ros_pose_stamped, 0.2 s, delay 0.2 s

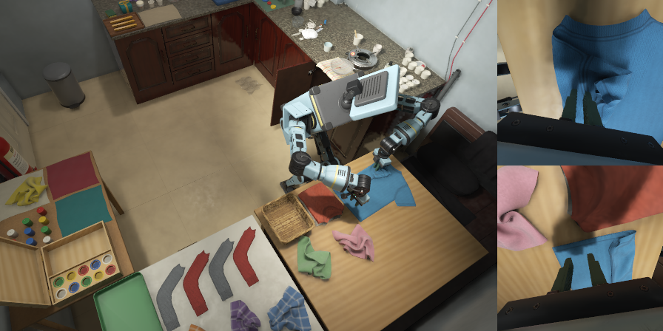R 586 -182 874, -1 15 -99, -100 -9 0, 28. L 427 137 777, 6 -1 -100, 98 -18 6, 13. Base. Camera 1033 -1070 2361, -50 27 -83, 44 90 3
right_pose: {position: {x: 0.5862, y: -0.1820, z: 0.8745}, orientation: {x: -0.736, y: 0.673, z: 0.056, w: 0.050}}
right_gripper: {position: 0.0276}
left_pose: {position: {x: 0.4265, y: 0.1368, z: 0.7775}, orientation: {x: 0.769, y: 0.639, z: 0.019, w: 0.022}}
left_gripper: {position: 0.0128}
base: {forward: 0.0000, left: 0.0000, turn_left: 0.000}

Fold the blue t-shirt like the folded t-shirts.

right_pose: {position: {x: 0.5863, y: -0.1820, z: 0.8744}, orientation: {x: -0.736, y: 0.673, z: 0.056, w: 0.050}}
left_pose: {position: {x: 0.4285, y: 0.1366, z: 0.7761}, orientation: {x: 0.769, y: 0.639, z: 0.023, w: 0.021}}
left_gripper: {position: 0.0198}
base: {forward: 0.0001, left: 0.0000, turn_left: 0.000}
